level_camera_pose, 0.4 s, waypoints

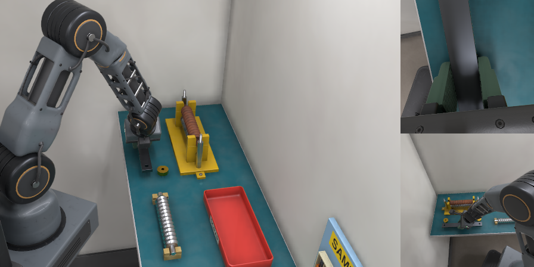R -119 868 1109, -10 87 49, 98 0 22, 28. Camera 898, 4 60 80, 100 -6 0
R470717527490587549598500522028

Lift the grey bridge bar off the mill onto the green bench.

R470719527490587549598500522016
